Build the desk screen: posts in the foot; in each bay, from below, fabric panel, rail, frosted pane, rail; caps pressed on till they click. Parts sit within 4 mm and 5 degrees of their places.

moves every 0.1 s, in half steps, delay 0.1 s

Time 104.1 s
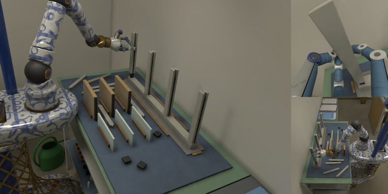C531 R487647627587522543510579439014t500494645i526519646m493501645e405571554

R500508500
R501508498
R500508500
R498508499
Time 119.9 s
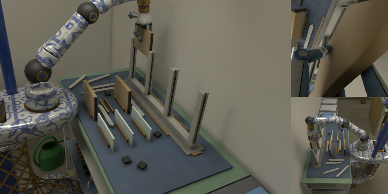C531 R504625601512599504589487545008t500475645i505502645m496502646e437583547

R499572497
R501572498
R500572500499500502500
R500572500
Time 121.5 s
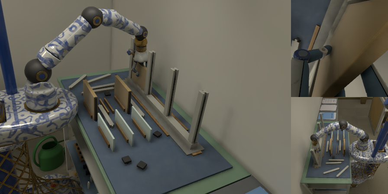C531 R504678601510599503589490545008t500475645i505502645m496502646e441587548

hold
R500502500t500524489i473485476m528484475
Rt500508497i490494493m511494493
Rt500499500i501500500m499500500
R500504500t500499500m499501500
Rt500499500i501501500m499501500
Rt500499500i501501500m498501500
Rt500494500i506503500m494503500
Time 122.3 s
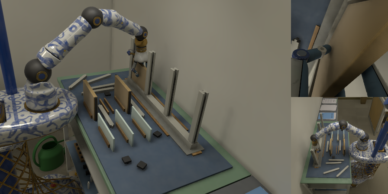C531 R504679601510599503589490545013t500472646i507504646m494504646e441588548

Rt500486500i516509500m484509500
Rt500484500i521512500m478512500
R500496500t500498501i510506501m489506501
R500486500t500499501i508505501m491505500
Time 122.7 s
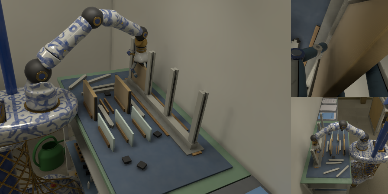C531 R504679601510599503589490545039t500460646i519511646m482511646e441588548

R500474500t500499501i506504501m494504500
R500454500t500497500
R500434500t500499500
R498414499t500503500
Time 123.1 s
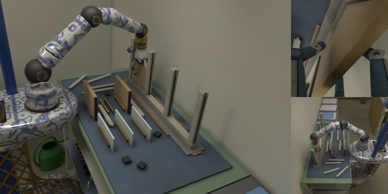C531 R504675601510599503589490545053t500459647i527516647m473516647e440586547

R496400500t500504500
R489392499499502502500t500505500
R479394500499504502500t500505500
R462402498500508500500
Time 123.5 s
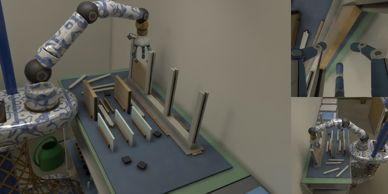C531 R503652601510599503589490544056t500462647i530517647m470518647e436581545

R446414498500510500500
R428440498499514502500
R418468497499516502500
R409498497499518502500
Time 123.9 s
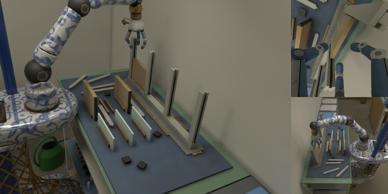C531 R492634600510599503592489537053t500465647i530517647m470518647e427573542

R405522499499520502500
R405544499499520502500
R407560500500518504500
R409566501501518503500
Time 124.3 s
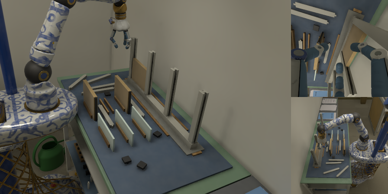C531 R471638600511599501597489523053t500465647i530517647m470518647e414565537

R408568503499520502500
R410568504499522502500
R413568506501522503500
R413570506501520503500
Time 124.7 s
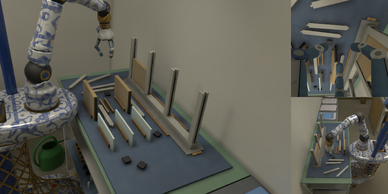C531 R453651600510599499599490510053t500465647i530517647m470518647e406562535

R414572508501520503500
R415574511502522501500
R416576514502522501500
R420574514501522503500
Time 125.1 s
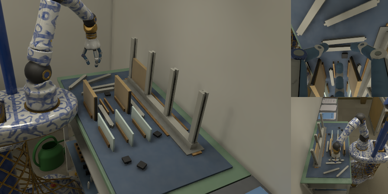C531 R431670602509600498599491491053t500465647i530517647m470518647e403563539

R424572514501522503500
R437562512502518501500
R450548509502514501500
R465534506502510501500
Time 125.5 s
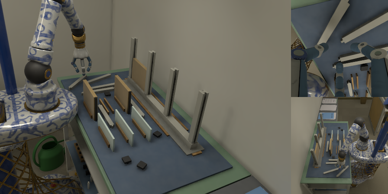C531 R415685605509600497596491475053t500465647i530517647m470518647e400567549

R479520505502506501500
R490510502
hold
R500498500500500500500
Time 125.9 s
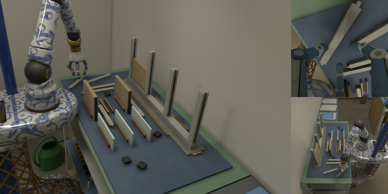C531 R410691606508600497595491470053t500465647i530517647m470518647e399569553

hold
R502500501
R502506501
R502514501
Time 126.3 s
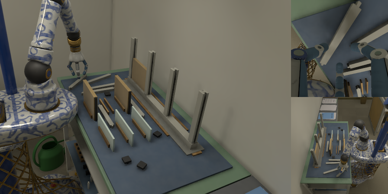C531 R410691606508600497595491470053t500465647i530517647m470518647e399569553

R502526501
R502536501500502500500t500503500i497498500m502498500
R501540503t500505500i495497500m504497500
R502538501t500505500
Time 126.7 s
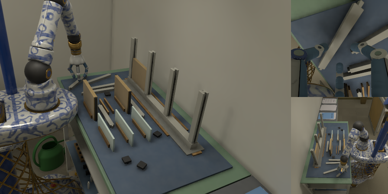C531 R410696607508600496595491469053t500466647i530517647m470517647e399572557

R502528501t500505500i495497500m504498500
R500516500t500505500i495497500m504498500
R501508498t500501500i495497500m504498500
Rt500499500i495497500m504498500
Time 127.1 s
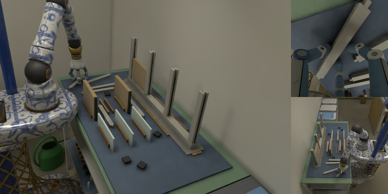C531 R410703607508600496595491469041t500472647i524514647m475514647e400575561

Ri495497500m504498500
Rt500499500i495497500m504498500
Ri495497500m504498500
Ri495497500m504497500
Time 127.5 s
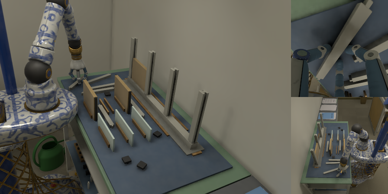C531 R410703607508600497595491469033t500471647i518510647m479512647e400575561

Ri495497499m504497500
Ri495497499m504497500
Ri495497499m504498500
Ri495497500m505498500
